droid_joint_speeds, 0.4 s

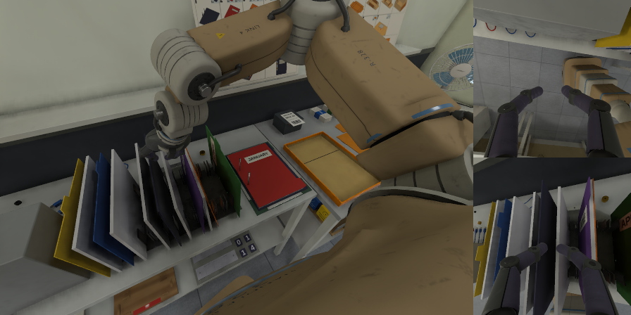R joints 114 17 -104 110 -66 -16 -71, 476 -83 257, 54 19 -82, -18 -92 -34, 14, tips 0 -16 146, 0 15 147. L joints 162 46 -147 110 -81 41 -137, 318 413 346, 0 0 -100, 0 -100 0, 30, tips 0 24 146, 0 -23 147. Torso joints 540. Base. Head -37 46. Camera 84 -44 605, 56 -42 -72, -60 -80 0

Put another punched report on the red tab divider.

[-0.05, -0.04, -0.02, -0.04, 0.02, -0.04, 0.00, 0.88, 0.000, 0.000, 0.000, 0.000, 0.000, 0.000, 0.00, 0.00, 0.00, 0.00, 0.00, 0.00, -0.01, 0.76, 0.000, 0.000, 0.000, 0.000, 0.000, 0.000, 0.000, 0.000, 0.000, 0.000, 0.00, 0.00]
